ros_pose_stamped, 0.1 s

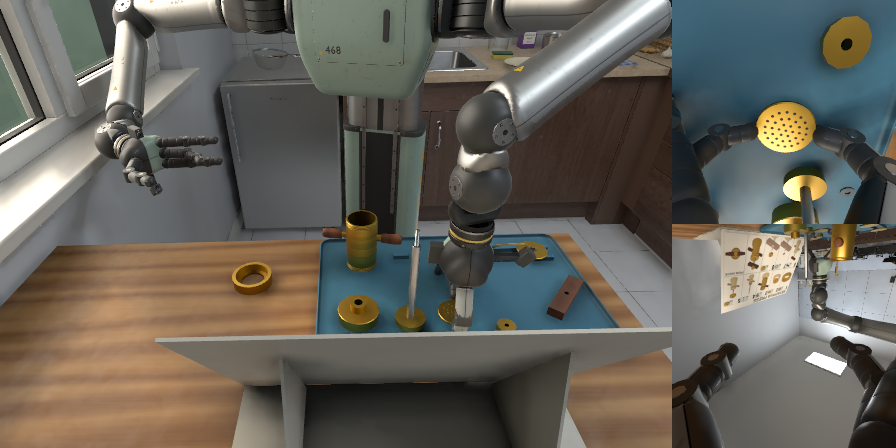R 479 -250 166, 34 94 0, -94 34 0, 86, tips 0 -53 145, 23 102 129, 0 51 146, -23 102 129. L 516 286 7, -1 -2 -100, 98 20 -1, 46, tips 0 34 130, 23 -96 135, 0 -29 131, -23 -94 135. Base. Camera 1038 292 505, -78 -31 -55, -35 94 -3
right_pose: {position: {x: 0.4789, y: -0.2496, z: 0.1657}, orientation: {x: -0.407, y: 0.580, z: 0.405, w: 0.578}}
right_gripper: {position: 0.0864}
right_thumb: {thumb_x: 0.0000, thumb_y: -0.0526, thumb_z: 0.1447}
right_index: {index_x: 0.0230, index_y: 0.1023, index_z: 0.1294}
right_middle: {middle_x: 0.0000, middle_y: 0.0515, middle_z: 0.1464}
right_ring: {ring_x: -0.0230, ring_y: 0.1023, ring_z: 0.1294}
left_pose: {position: {x: 0.5159, y: 0.2858, z: 0.0067}, orientation: {x: 0.632, y: 0.775, z: -0.009, w: 0.002}}
left_gripper: {position: 0.0460}
left_thumb: {thumb_x: 0.0000, thumb_y: 0.0342, thumb_z: 0.1303}
left_index: {index_x: 0.0230, index_y: -0.0959, index_z: 0.1350}
left_middle: {middle_x: 0.0000, middle_y: -0.0295, middle_z: 0.1307}
left_ring: {ring_x: -0.0230, ring_y: -0.0944, ring_z: 0.1351}
base: {forward: 0.0000, left: 0.0000, turn_left: 0.000}

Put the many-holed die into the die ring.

right_pose: {position: {x: 0.4788, y: -0.2495, z: 0.1658}, orientation: {x: -0.407, y: 0.580, z: 0.405, w: 0.578}}
right_thumb: {thumb_x: 0.0000, thumb_y: -0.0532, thumb_z: 0.1447}
left_pose: {position: {x: 0.5162, y: 0.2859, z: 0.0080}, orientation: {x: 0.632, y: 0.775, z: -0.009, w: 0.002}}
left_gripper: {position: 0.0310}
left_thumb: {thumb_x: 0.0000, thumb_y: 0.0292, thumb_z: 0.1293}
left_index: {index_x: 0.0230, index_y: -0.0939, index_z: 0.1370}
left_middle: {middle_x: 0.0000, middle_y: -0.0225, middle_z: 0.1287}
left_ring: {ring_x: -0.0230, ring_y: -0.0912, ring_z: 0.1374}
